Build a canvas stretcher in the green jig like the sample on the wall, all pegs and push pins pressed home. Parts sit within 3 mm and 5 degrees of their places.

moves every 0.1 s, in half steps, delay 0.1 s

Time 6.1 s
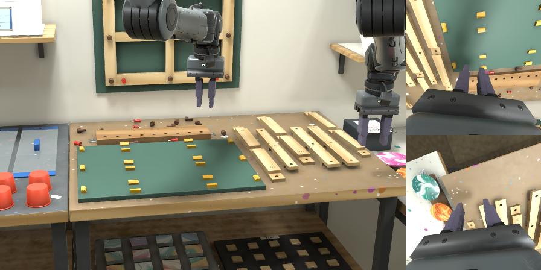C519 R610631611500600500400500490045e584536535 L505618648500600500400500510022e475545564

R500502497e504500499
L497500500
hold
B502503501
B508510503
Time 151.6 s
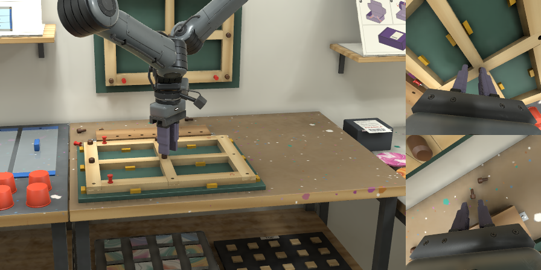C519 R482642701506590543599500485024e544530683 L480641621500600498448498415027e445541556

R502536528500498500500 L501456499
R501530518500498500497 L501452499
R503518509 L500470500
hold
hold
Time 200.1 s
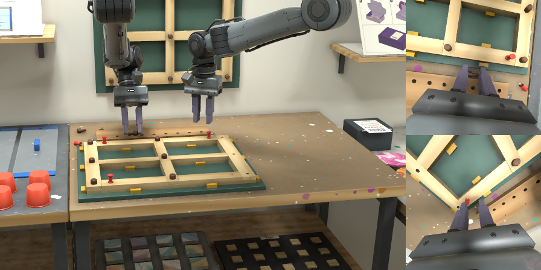C519 R503632657500600500405500531027e573546609 L454640658508587452401500485027e450544610

L489496555503552500500
L487510553499552501500
L488516545496544501500
L492522527497526500500
L497522511500510500500
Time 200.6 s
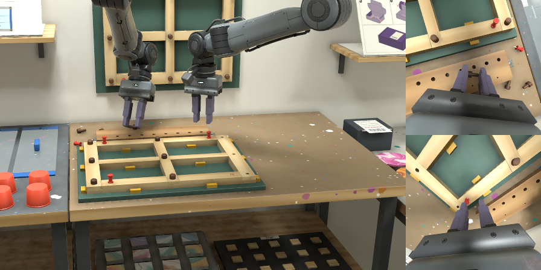C519 R503632657500600500405500531027e573546609 L451641670486587452404500527027e447538627

L500514500
hold
L500500500
hold
L500500500500500500510
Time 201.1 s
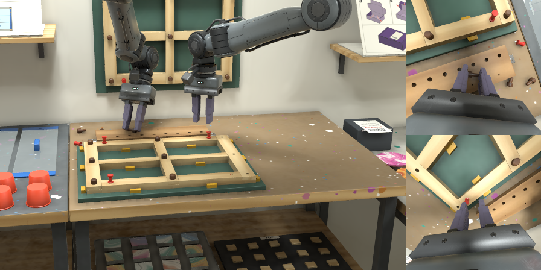C519 R503632657500600500405500531027e573546609 L451644671485587453404500529027e448535633

hold
hold
hold
hold
hold
L500498500
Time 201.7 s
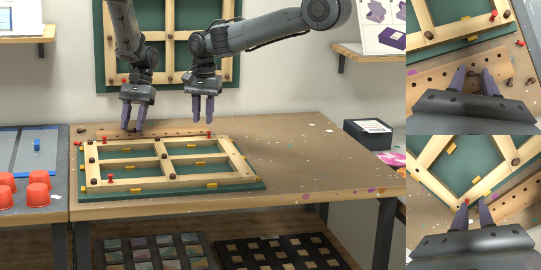C519 R503632657500600500405500531027e573546609 L451644671485587453404500530037e448535633

L500478500501496501500
L500458500507486504485
R500500500 L496460498519462515500
L493472501531436523500
L494480503535422525500
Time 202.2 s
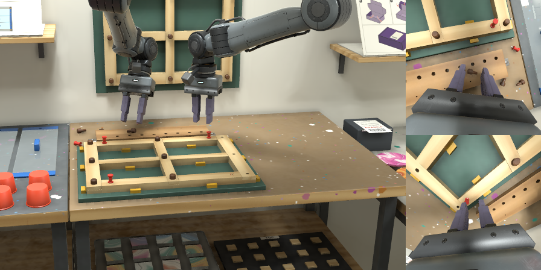C519 R503632657500600500405500531027e573546609 L451637671487590457401494516037e446541620

L494486506535416522500
L494490506535414516500
L494492506534414512500
L494496506532412508500
L496500507531416504500
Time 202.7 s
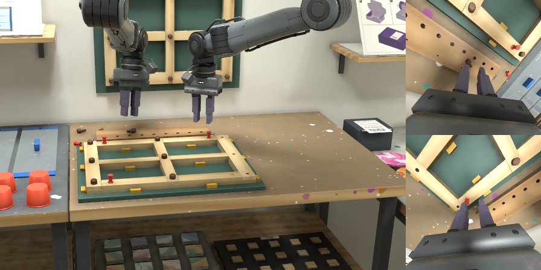C519 R503632657500600500405500531027e573546609 L449633673495598481423484438022e447546599

L496510504525430501500
L497520503517448498500e520500478
L499514501510472499500e509500492
L499504501503492500500
hold
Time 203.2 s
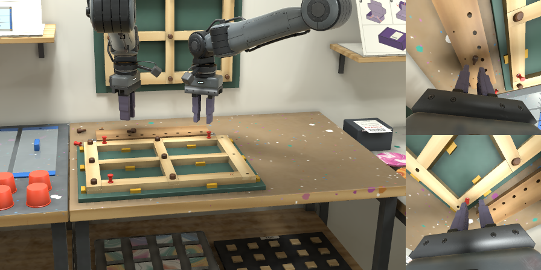C519 R503632657500600500405500531027e573546609 L448635674500600500470500404022e452546590

hold
L499516499500504500500
L496532498500508500500
L497536500
L497534500500504500500
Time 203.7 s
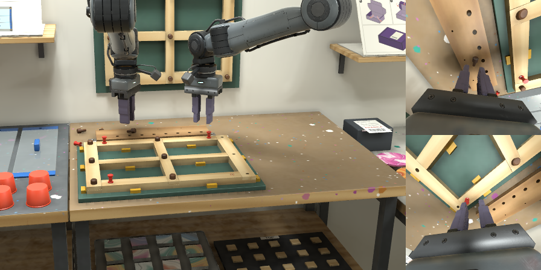C519 R503632657500600500405500531027e573546609 L448639674500600500468500405022e452546591

L500530500
L500524500500500500478
L500512500
hold
L499500501
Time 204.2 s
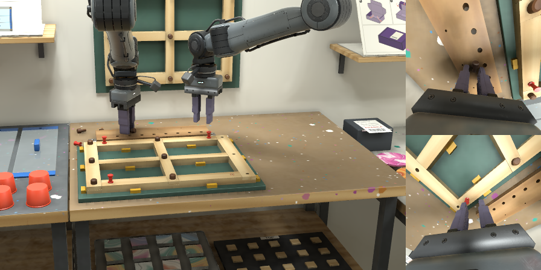C519 R503632657500600500405500531027e573546609 L448646674500600500467500406022e452546595

hold
hold
hold
hold
R483496494509500524500 L500474500
R466492488517500550500e530488416 L506446497
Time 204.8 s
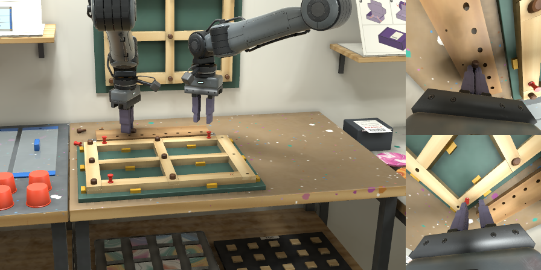C519 R502632657498600501405497531027e573546609 L448645674500600500467500406007e452546595

R462488481522500570500e534478393 L534438478499500499500
R462482486528500584500e536474405 L562440466499500496500
R475476485529500588500e523474426 L582448458497498494500
R489472486528498587500e514482456 L589458454496498493500
R506470489526500583500 L589466457497498491500
